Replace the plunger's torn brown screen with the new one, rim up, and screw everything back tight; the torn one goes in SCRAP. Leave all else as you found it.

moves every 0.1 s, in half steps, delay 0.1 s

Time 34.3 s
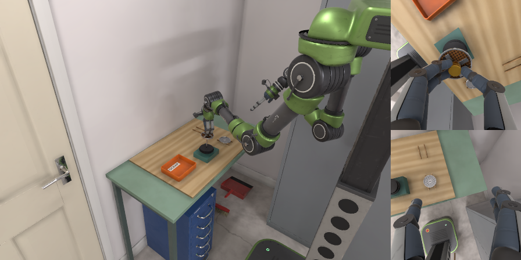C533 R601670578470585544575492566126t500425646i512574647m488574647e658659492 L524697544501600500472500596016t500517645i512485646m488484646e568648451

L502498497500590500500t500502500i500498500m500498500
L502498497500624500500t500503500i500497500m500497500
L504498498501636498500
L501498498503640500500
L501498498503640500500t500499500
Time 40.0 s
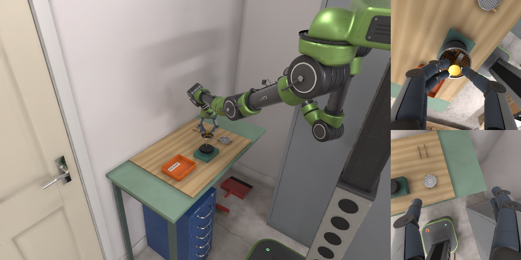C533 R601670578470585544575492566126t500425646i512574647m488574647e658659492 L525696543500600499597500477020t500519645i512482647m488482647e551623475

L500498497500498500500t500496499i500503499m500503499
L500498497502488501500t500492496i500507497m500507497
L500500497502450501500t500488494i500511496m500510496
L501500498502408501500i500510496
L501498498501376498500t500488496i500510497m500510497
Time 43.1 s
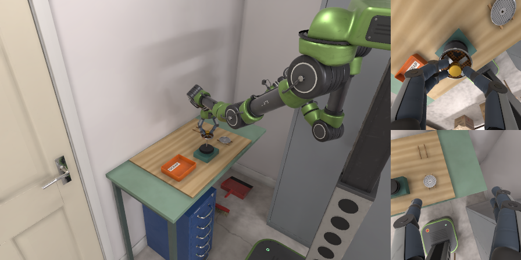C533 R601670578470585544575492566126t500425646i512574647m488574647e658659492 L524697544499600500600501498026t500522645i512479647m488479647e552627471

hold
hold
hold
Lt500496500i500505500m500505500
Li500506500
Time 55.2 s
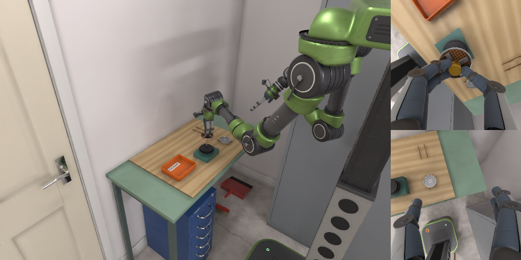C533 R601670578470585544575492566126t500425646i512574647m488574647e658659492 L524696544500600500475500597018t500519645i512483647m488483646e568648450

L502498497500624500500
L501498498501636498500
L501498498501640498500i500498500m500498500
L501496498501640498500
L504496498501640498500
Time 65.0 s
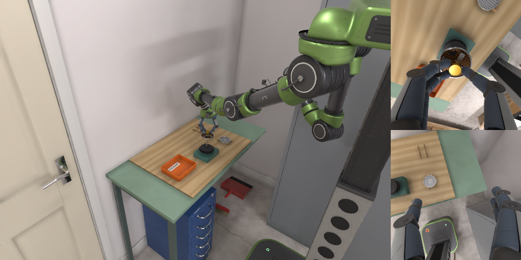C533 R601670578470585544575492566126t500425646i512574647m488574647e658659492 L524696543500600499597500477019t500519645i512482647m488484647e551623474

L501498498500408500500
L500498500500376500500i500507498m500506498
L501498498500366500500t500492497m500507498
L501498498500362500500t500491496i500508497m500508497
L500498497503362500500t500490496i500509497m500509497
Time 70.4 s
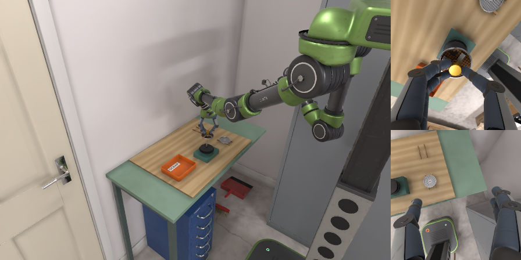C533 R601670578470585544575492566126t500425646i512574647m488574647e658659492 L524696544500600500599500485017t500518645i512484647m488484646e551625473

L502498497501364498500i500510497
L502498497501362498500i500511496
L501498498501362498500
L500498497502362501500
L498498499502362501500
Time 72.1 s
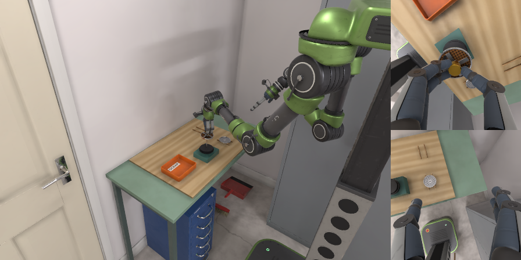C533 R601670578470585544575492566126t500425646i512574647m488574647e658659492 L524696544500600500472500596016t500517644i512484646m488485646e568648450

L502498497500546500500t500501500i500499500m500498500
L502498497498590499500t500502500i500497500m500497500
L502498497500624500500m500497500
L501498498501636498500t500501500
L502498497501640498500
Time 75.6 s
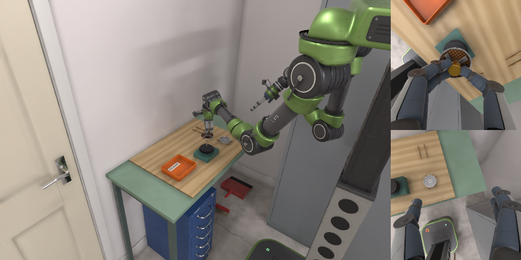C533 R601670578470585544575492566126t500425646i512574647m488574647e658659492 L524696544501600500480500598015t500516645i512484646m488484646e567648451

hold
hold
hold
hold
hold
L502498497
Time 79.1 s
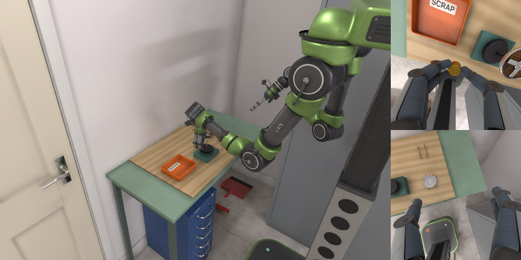C533 R601670578470585544575492566126t500425646i512574647m488574647e658659492 L513699510500600500544500590015t500516645i512484646m488484646e566654434

L471578401500526500500
L474586408498520499500
L477590420499514502500
L479592433499508502500
L485586448
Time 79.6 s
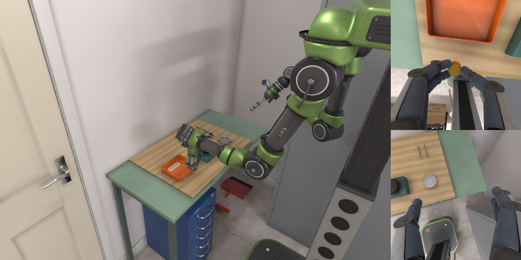C533 R601670577470585544575492566126t500425646i512574647m488574647e658659492 L507717490501600500560499580015t500516645i512484646m488484646e566655426

L491574463
L495552478
L499534489
L501518496
L501510498
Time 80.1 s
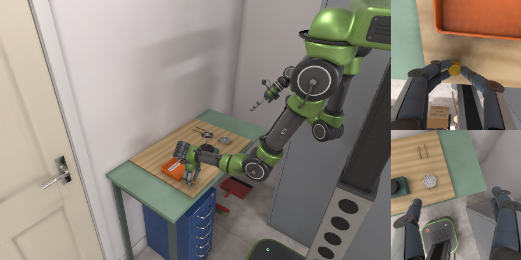C533 R601670577470585544575492566126t500425646i512574647m488574647e658659492 L504732482500600500561500579015t500516645i512484646m488484646e565655425

hold
hold
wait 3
L502500501
hold
hold
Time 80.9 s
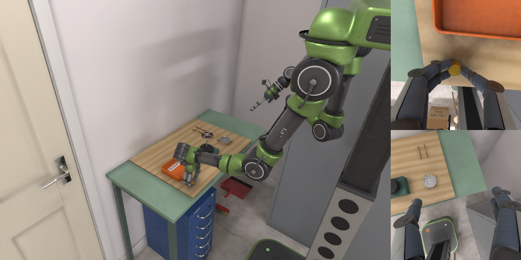C533 R601670577470585544575492566126t500425646i512574647m488574647e658659492 L504733482500600500561500579015t500516645i512484646m488484646e565655425

hold
R500498497 Lt500492497i500508497m500507497
R495498496497502500500 L501500498t500497499i500503499m500502499
R491498493496502502500 Lt500501500i500499500m500499500
R483498489493504502500 Lt500502500i500498500m500498500
R477498487490506503500 L501498498t500503500i500497500m500497500
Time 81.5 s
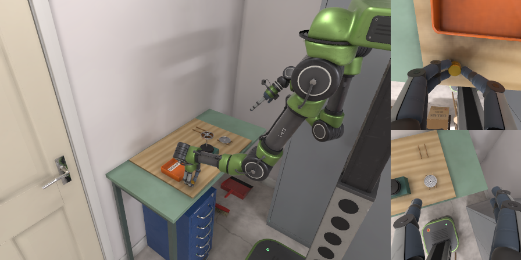C533 R600670577471585543575493565126t500425646i512574647m488574647e658659492 L504733482500600500561500579017t500518645i512483647m488483646e565655425

R470496484488508503500 L501494498t500504500i500496500m500496500
R462496480486510504500 L501486498t500512500i500488500m500488500
R457496476483510505500 L501480498t500519500i500481500m500481500
R451498474482512504500 L500472500502500501500t500525500i500475500m500475500
R450498473482512501500 L500466503t500527500i500473500m500473500
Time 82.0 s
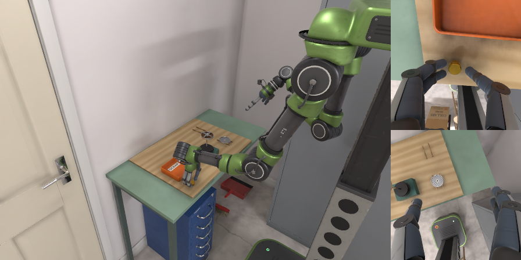C533 R593670574471588537579500561126t500425646i512574647m488574647e658659494 L504732482500600500561500579041t500530645i512471647m488472646e565655425

R447502473483514499500 L502458507505500504500t500528500i500472500m500472500
R447506473484514498500 L501452511508500506500t500527500i500472499m500472500
R447510473484514495500 L501448518511500512500t500516501i500482500m500483501
R447512473483514492500 L500446526514500514500t500511499i500489499m500489499
R447516473485514490500 L501444531516500518500
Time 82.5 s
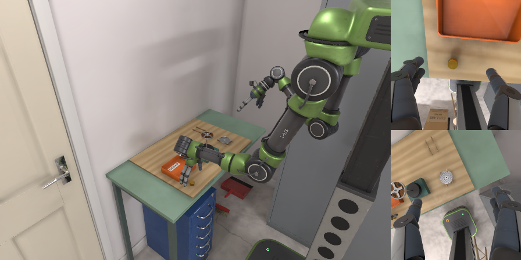C533 R582671568476593528585507552126t500425646i512574647m488574647e655659499 L504723485497600504561499579123t500570646i512430647m488430647e568656423

R447522473486514489500 L500444536519500521500
R447524473486514489500 L499444540519502521500t500501500i500499500
R448526472486514486500 L498446544518504516500m500499500
R450530473486514486500 L494448549513508513500
R450532476486514486500 L492452552507510511500
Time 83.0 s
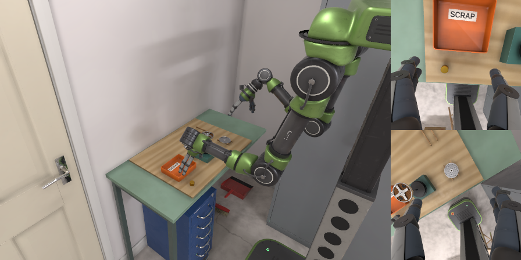C533 R570676562487597519591504542126t500425646i512574647m488574647e650659504 L503711493483597517562497579126t500575645i512426647m488426646e573657421

R453536478487512487500 L490456558502516507500
R456536478487512487500 L487458564498518503500
R459538478487512487500 L487462568493522499500
R459536478489512488500 L485464570487524497500
R463532476489510491500 L486464573485526496500
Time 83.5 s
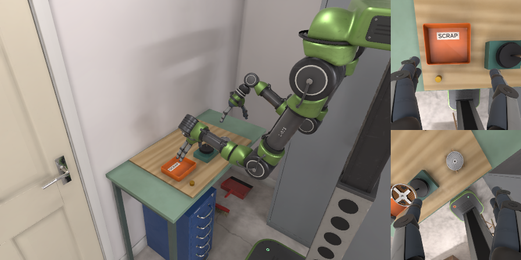C533 R560684557499600510595498533126t500425646i512574647m488574647e642658509 L501702506481596520570499571126t500575645i512426647m488426646e566655428

R467528477491510493500 L486464573485528496500
R472522478492508494500 L486464573485528496500
R476518479494506495500 L487464571485528496500
R481512479 L489468568485526496500
R485506480 L493472563485526496500
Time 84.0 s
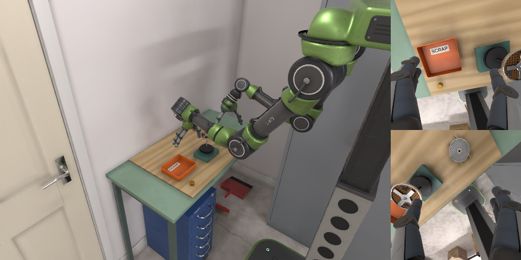C533 R553690552506600503596493526126t500425646i512574647m488574647e637657511 L497695522487598512583504555126t500575645i512426647m488426646e552645446

R490502484500500500500 L497480556485526496500
R493502487 L501484550485526496500
L507492539488524496500
R498500493 L511496531488522496500
L514502521490520497500
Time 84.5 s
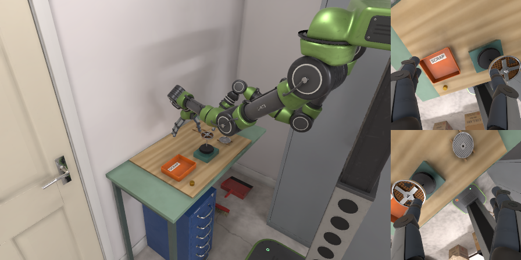C533 R550691549507600502596493526126t500425646i512574647m488574647e636657510 L496691534492600503593507537126t500575645i512426647m488426646e543630461

L513502516491516498500
L511502509496512499500
L506500505497506500500
L504498501
hold
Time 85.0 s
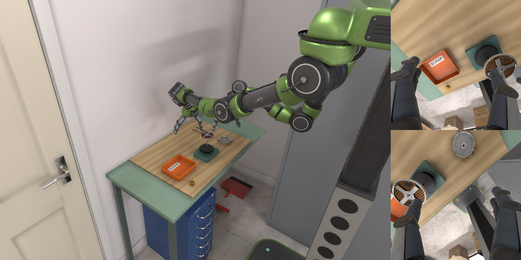C533 R550691549507600502596493526126t500425646i512574647m488574647e636657510 L498691538493600498596507526126t500575645i512426647m488426646e540622468

L502498497500500500500
hold
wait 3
R500498497 L502496497
L504494495
hold
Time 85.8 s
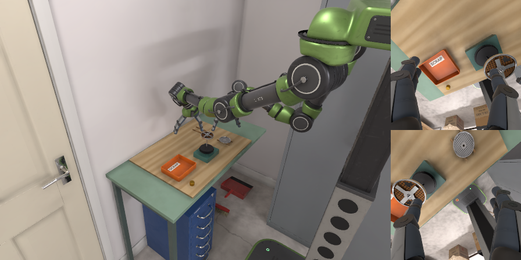C533 R550691549507600502596493526126t500425646i512574647m488574647e636657510 L498691538493600498596507526126t500575645i512426647m488426646e540621469

hold
hold
R498504496 L504506498
R495512496 L505514497
R492522497 L507524498
R494528498 L508528496
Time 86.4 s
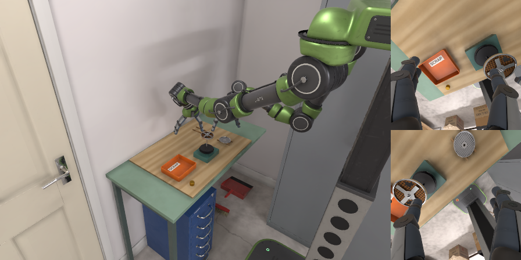C533 R549692549507600502596493526126t500425646i512574647m488574647e635656510 L499692538493600498596507526126t500575645i512426647m488426646e541622469

R497530498 L507528498
R500526497 L507524498
R498520499 L507516498
R494510498 L510510497
R491504498 L512504497
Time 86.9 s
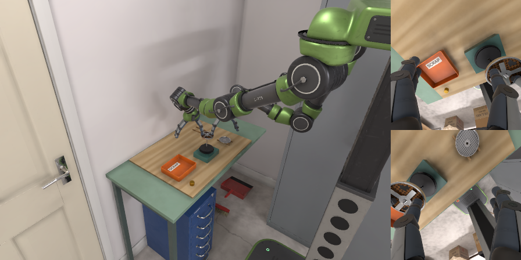C533 R548698549507600502596493526126t500425646i512574647m488574647e636657510 L500698538493600498596507526126t500575645i512426647m488426646e540621469

R490500497 L514500498
hold
R497498498 L507498498
R498496499 L505496497t500502499
R498492499t500498499 L505492497
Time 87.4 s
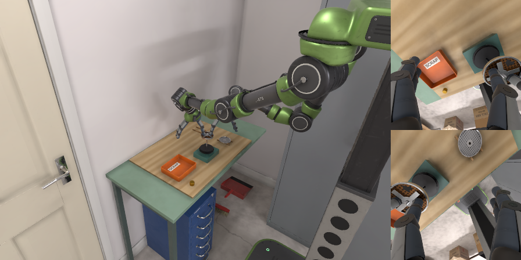C533 R546699549506600502596493526126t500427646i512574647m488574647e634656510 L501699538493600498596507526126t500573646i512426647m488426646e541622469

R498482499t500497499 L504482498t500503499
R501474498 L504474498
R501468498t500496498 L502468497t500505498
R501470498t500495498 L504470495
R500478497 Lt500505498
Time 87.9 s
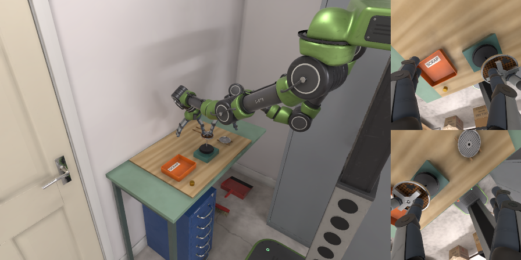C533 R546695549507600502596493526126t500427647i512574647m488574647e634656511 L502695538493600498596507526126t500573647i512426647m488426646e542624468

Rt500495498 Lt500506498
Rt500495497 L504496498t500506497
Rt500494497 Lt500506497
hold
Rt500493497 Lt500507497
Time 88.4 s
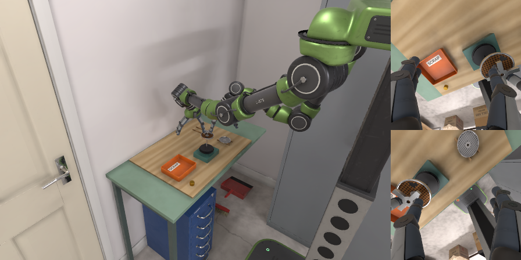C533 R546693548507600502596493526126t500427646i512574647m488574647e633656511 L501693538493600498596507526126t500573646i512426647m488426646e543624468

Rt500493497
R501498498502498501500t500493497 L508498493501498498500t500508496
R504498498502496501500t500492497 L510498490501496498500
R508496496500490500500 L518498481501490498500
R514496496499486502500 L527498473500486500500
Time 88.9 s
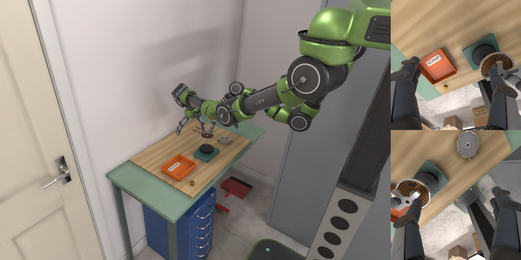C533 R547693548507600502596493527126t500426646i512574647m488574647e634656511 L502693538493600498596507527126t500573646i512426647m488426646e543626467

R519496495499480502500 L537498460498480499500t500509496
R523496493500476503500t500493496 L544498454498476499500
R526496493502472501500 L551498449501472498500
R527498491502470501500 L555500447501470498500t500509496
R526498490500468500500 L556500445501470498500
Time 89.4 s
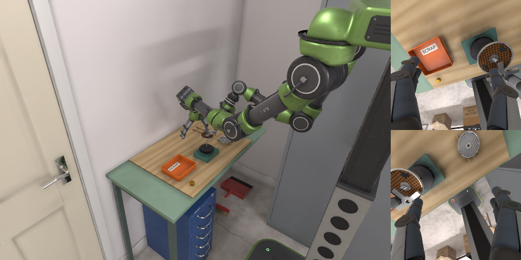C533 R551693548506600503591493542126t500426646i512574647m488574647e636657510 L508693530493600497590508542126t500574646i512426647m488426646e551638457

R526498490500468500500t500491496 L558500446500470497500
R523502490500468500500 L557504448500470497500
R520510491500470500500 L557510451500470497500
R516524492499470502500 L554524454501470498500t500509495
R511538493499470502500 L549538460500470500500t500510495
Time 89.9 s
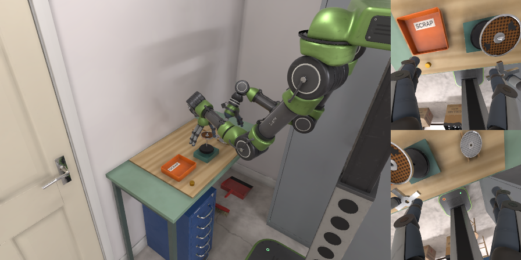C533 R557694546506600505578492562126t500426646i512574647m488574647e639657509 L519694519494600496578507562126t500574646i512426647m488426646e562649444

R505558497499472502500 L543558465500472500500
R500574500500476500500t500491495 L535574475501476498500
R497586500500480500500 L528588481501482498500
R496592499502486501500 L521594486501486498500t500510495
R496596499500492503500 L515596491501492498500
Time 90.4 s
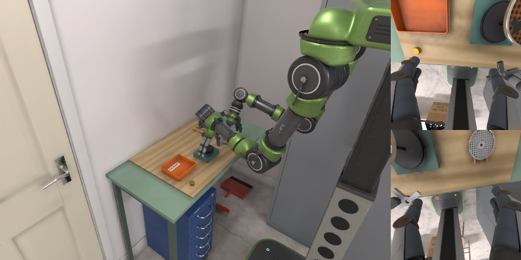C533 R559707546505600505564493577126t500426645i512574647m488574647e639657509 L527706512495600494564508577126t500575646i512426647m488426646e572655433

R497594498500496503500t500490496 L511596496501496498500
R497584498 L508586499
R497572498 L507574501
R497558498 L504558501t500511495
R497544498 L504546501
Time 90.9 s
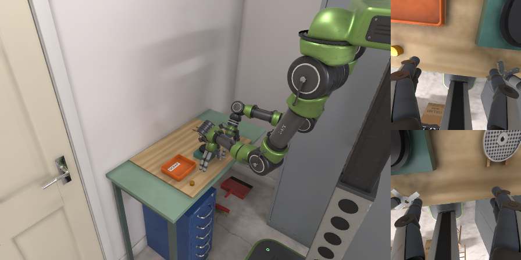C533 R558726546505600506560492580126t500425646i512574647m488574647e638657510 L529726511496600494560508580126t500574646i512426647m488426646e572655432

R498530496t500490495 L504532501
R497518495 L504520501
R497510495 L506510502
R495504496 L506504502
Rt500490494
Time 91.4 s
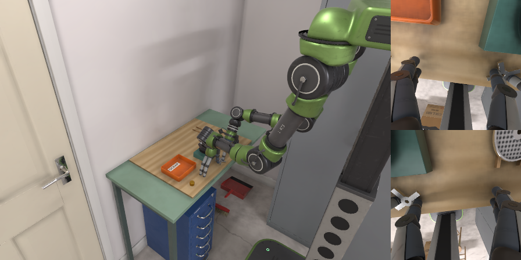C533 R558733546505600506560492580126t500425646i512574647m488574647e637657511 L529733510496600494560508580126t500575646i512426647m488426646e572655433

hold
Lt500511494
hold
L504500501
Rt500496498i500496500m500496500 Lt500506497i500504500m500505500
R497498498t500499500i500488500m500488500 Lt500502499i500512500m500513500
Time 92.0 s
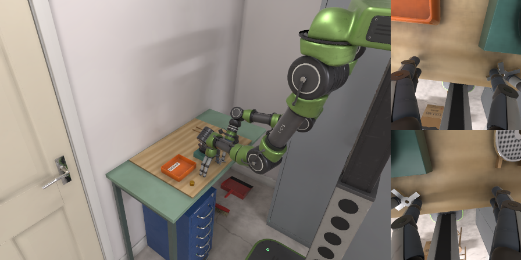C533 R558733546504600506560493580126t500425645i512574647m488574647e637657511 L529733511496600494560507580126t500575646i512426647m488426646e572655433

R498498499t500501501 L503498500t500501500i500511500m500512500
R502496501i500490499m500490499 L500496497i500511500m500511500
R505492504i500489500m500489500 L498490493i500511500m500511500
R506480505i500489500m500489500 L495474493i500511500m500511500
R506466505t500512503i500494501m500494501 L495456493502500501500t500496501i500499500m500501500
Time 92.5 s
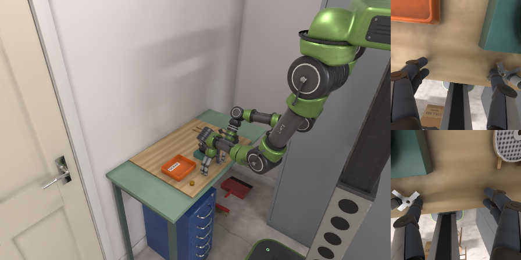C533 R558733547504600506560493580114t500427646i512558647m488558647e637657511 L529733510496600494560507579115t500575646i512442647m488443647e572655433

R503456515502500504500t500531504i500483501m500483501 L497430495506500502500t500489502i500501500m500502500
R502452527503500510500t500500499i500498500m500498500 L499408494513500503500t500497500i500503500m500502500
R498456547503500515500t500498496i500501499m500501499 L501384496519500505500t500493499i500503500
R497464562504500521500t500499496 L502374497523500506500t500492499i500504500
R494472572504500521500t500506498 L500374510522502505500t500491499
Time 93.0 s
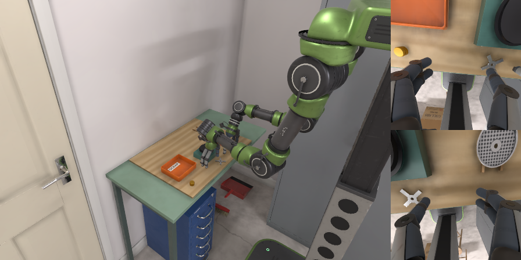C533 R559725551499600507561495579093t500437648i512547647m488547647e639657511 L528718510495600501561503580103t500568647i512448647m488449647e575657428

R492480575502500517500t500510500 L498384529516502502500t500491499m500501500
R490492577498500506500t500512501i500489500m500489500 L493406561507500498500t500490499
R488504580494500495500t500529499i500476498m500476498 L490430589498500496500t500498500i500504500m500504500
R488512577490498487500t500500499i500501500m500501500 L487456607491500493500t500498500i500500499m500501500
R488514573490500484500t500493499i500510500m500510500 L489476611488500493500t500497500i500501500m500502500
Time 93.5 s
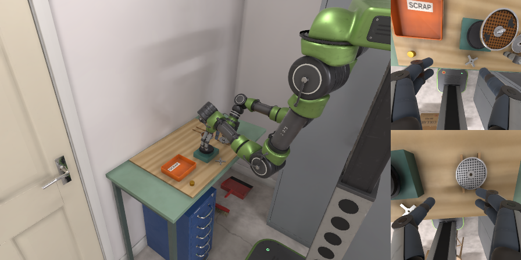C533 R556721567490599506561501579067t500456647i512540647m488540647e635655519 L527695518493599511561495579086t500554646i512451647m488450647e572656431

R492512555491500485500 L489494604486500492500t500490500i500504500m500505500
R496508538494500488500 L492504593488500493500t500499500i500501500m500499500
L495506570491500493500t500501500i500498500
L496504547
R502498497 L497502523498500499500m500498500
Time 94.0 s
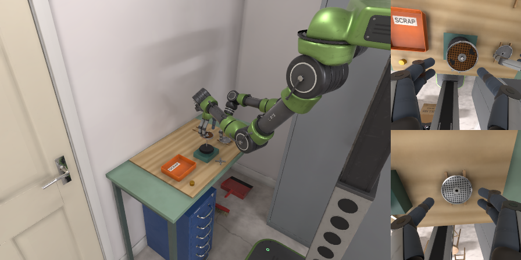C533 R555724579500600500561500580083t500449646i512549647m488549647e624647532 L524693540499600501561500579081t500551646i512453647m488452647e561645453

L499500507
hold
hold
hold
hold
L500500497
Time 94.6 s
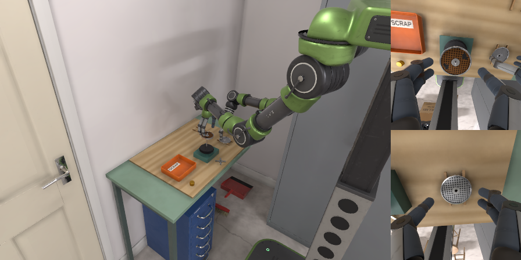C533 R555724579500600500561500580083t500449646i512549647m488549647e624647532 L524693544500600500561500579084t500551646i512450647m488450647e560642456

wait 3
R501506498 L500504497
R501514498 L500512497
R500526500 L501520498
R500532500 L502528497
R500532500 L502528497
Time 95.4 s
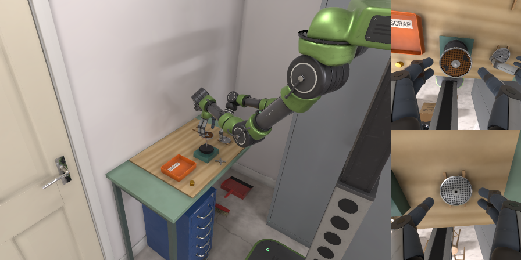C533 R555727579500600500560500580083t500449646i512549647m488549647e623647533 L524696544500600500561500579084t500551646i512450647m488450647e560642456

R501528498 L501526496
R502520497 L500518497
R501514496 L500512497
R500506497 L501506498
hold
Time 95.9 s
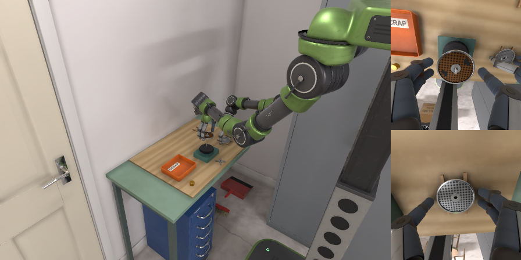C533 R555733580500600500561500580083t500449646i512549647m488549647e621645535 L524701544500600500561500579084t500551646i512450647m488450647e560642456

hold
hold
Rt500504500i500496500m500496500 Lt500496500i500504500m500504500
Ri500495500m500495500
Rt500505500i500495500m500495500 Lt500495500i500505500m500505500
Rt500505500i500495500m500495500 Lt500495500i500505500m500505500
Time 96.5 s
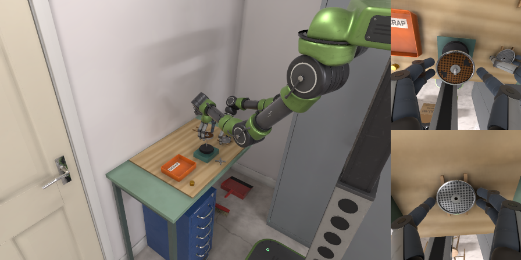C533 R555733580500600500561500580077t500452646i512546646m488546646e621645535 L524701544500600500561500579078t500548646i512453647m488453647e560642456

Rt500505500i500495500m500495500 Lt500495500i500505500m500505500
Rt500505500i500495500m500495500 Lt500495500i500505500m500505500
Rt500500499i500499500m500495500 Lt500500499i500505500m500505500
Rt500504500i500497500m500497500 Lt500498500i500501500m500501500
Rt500509500i500494500m500495500 Lt500493500i500503500m500504500
Rt500513499i500491499m500492499 Lt500488499i500506499m500506499
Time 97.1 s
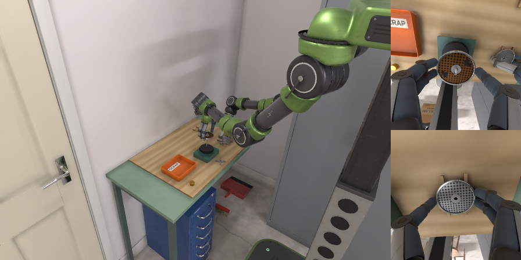C533 R555733580500600500561500580069t500455645i512542647m488541647e621645535 L524701544500600500561500579069t500545645i512459647m488458647e560642456

Lt500488499i500508499m500508499
Rt500512498i500490499m500490499 Lt500488499i500510499m500510499
hold
R501496498t500511499 L501496496
R501492498 L501494496
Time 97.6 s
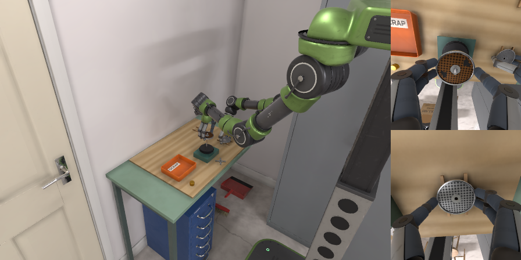C533 R555733580500600500561500580067t500458645i512542647m488541647e621645535 L524701544500600500561500579067t500542645i512459647m488458647e560642456

R502486497 L501488496
R502480497 L501482498
R501474496 L501474498
R500470497 L501468498
R501472496 L501470496
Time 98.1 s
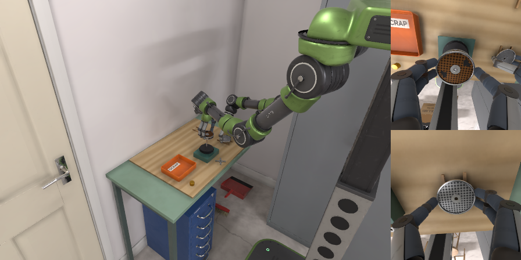C533 R555731580500600500561500580067t500458645i512542647m488541647e622646534 L524699544500600500561500579067t500542645i512459647m488458647e560642456

R501478498 L501478496
R501486498
hold
hold
L501498498
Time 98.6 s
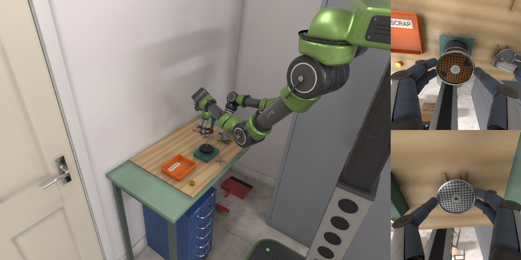C533 R555727580500600500561500580067t500458645i512542647m488541647e623647533 L524695544500600500561500579067t500542645i512459647m488458647e560642456

hold
R500496497
R498488493 L498494493
R496474486 L492490488
R490450477 L477486477
R485428465 L461486462503500502500
R479406453 L441488443503500505500
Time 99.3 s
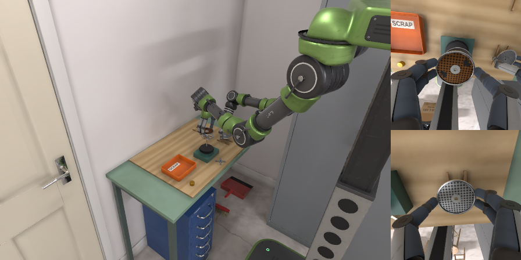C533 R554723578500600500561500580067t500458645i512542647m488541647e624648531 L523694542500600500561500579067t500542645i512459647m488458647e559643456

R472394442 L426494426505500507500
R466394430 L413502416507500508500
R461402423 L410514414508500509500
R458420418 L414534419508500512500
R456440417 L422554425508500512500
